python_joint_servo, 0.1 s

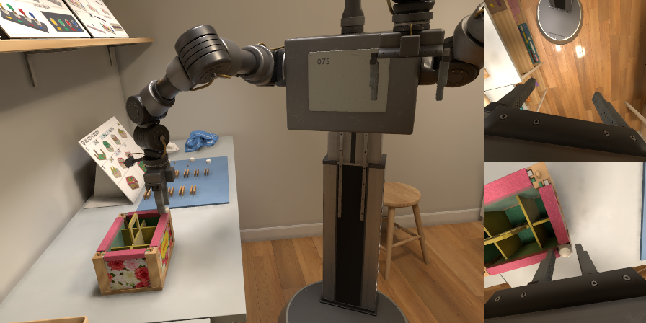R joints 103 -4 121 112 58 1 52, 426 -461 132, 0 0 -100, -92 -38 0, 40. L joints 141 26 -99 129 -69 44 -162, 356 150 439, 0 0 -100, 0 100 0, 110. Torso joints 766. Base. Camera 1134 149 576, -84 -41 -34, -41 91 -8
right.servo_j([1.799, -0.064, 2.108, 1.960, 1.006, 0.024, 0.907])
right.gripper.move(0.040)
left.servo_j([2.455, 0.453, -1.719, 2.257, -1.210, 0.761, -2.823])
left.gripper.move(0.110)
torso.move(0.766)
base.move(0.000, 0.000, 0.000)

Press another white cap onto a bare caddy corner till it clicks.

right.servo_j([1.842, -0.062, 2.097, 1.992, 1.003, 0.052, 0.876])
left.servo_j([2.454, 0.454, -1.718, 2.261, -1.209, 0.760, -2.820])
